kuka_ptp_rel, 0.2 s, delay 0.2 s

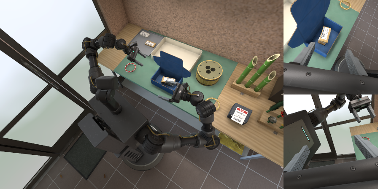R joints 52 35 -17 129 -60 37 -90, 356 -82 365, -34 94 -7, 94 34 -5, 110. L joints 105 64 -71 132 -64 17 -69, 455 222 322, 34 -62 -71, -88 -48 0, 74. Torso joints 683. Base. Camera 35 -417 1217, 21 43 -88, 71 -69 -17

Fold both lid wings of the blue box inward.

R: PTP_REL {A1 -0.05, A2 0.06, A3 0.10, A4 0.14, A5 0.06, A6 0.03, A7 0.10}
L: PTP_REL {A1 0.08, A2 -0.01, A3 0.05, A4 0.14, A5 -0.02, A6 -0.01, A7 0.17}
SET_base({forward 4.7, left 0.1, turn_left 4.28})
